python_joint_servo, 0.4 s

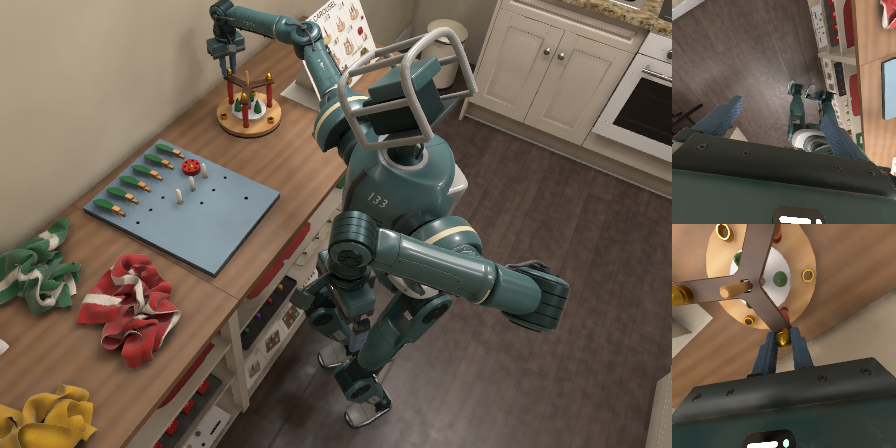R joints 41 102 -58 47 -72 85 -153, 191 -784 156, -1 0 -100, 99 17 0, 20. L joints -5 133 38 98 -41 106 -147, 333 303 449, 0 0 -100, 0 -100 0, 110. Torso joints 427. Base. Camera 581 668 1232, -32 -54 -78, -90 43 8
right.servo_j([0.715, 1.785, -1.005, 0.828, -1.264, 1.486, -2.663])
right.gripper.move(0.020)
left.servo_j([-0.093, 2.327, 0.661, 1.713, -0.712, 1.845, -2.570])
left.gripper.move(0.110)
torso.move(0.427)
base.move(0.000, 0.000, 0.000)

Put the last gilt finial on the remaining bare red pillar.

right.servo_j([0.716, 1.781, -1.038, 0.830, -1.244, 1.459, -2.666])
right.gripper.move(0.000)
left.servo_j([-0.093, 2.326, 0.661, 1.713, -0.712, 1.845, -2.571])
